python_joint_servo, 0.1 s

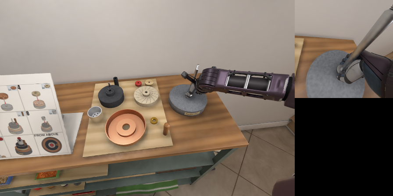R joints 94 59 -112 106 50 -60 110, 543 -259 61, 12 29 -95, 75 -65 -10, 24, tips 12 21 104, 20 57 105, 5 58 105, -9 35 48, -18 34 43. Torso joints 670. Base. Camera 129 -13 529, 66 -8 -75, -13 -99 0
arm.servo_j([1.640, 1.037, -1.959, 1.852, 0.878, -1.039, 1.914])
arm.gripper.move(0.024)
arm.move_thumb(0.012, 0.021, 0.104)
arm.move_index(0.020, 0.057, 0.105)
arm.move_middle(0.005, 0.058, 0.105)
arm.move_ring(-0.009, 0.035, 0.048)
arm.move_little(-0.018, 0.034, 0.043)
torso.move(0.670)
base.move(0.000, 0.000, 0.000)

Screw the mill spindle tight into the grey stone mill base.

arm.servo_j([1.679, 0.893, -2.017, 1.824, 0.927, -1.321, 2.396])
arm.gripper.move(0.009)
arm.move_thumb(0.014, 0.033, 0.101)
arm.move_index(0.019, 0.051, 0.104)
arm.move_middle(0.005, 0.052, 0.103)
arm.move_ring(-0.008, 0.034, 0.048)
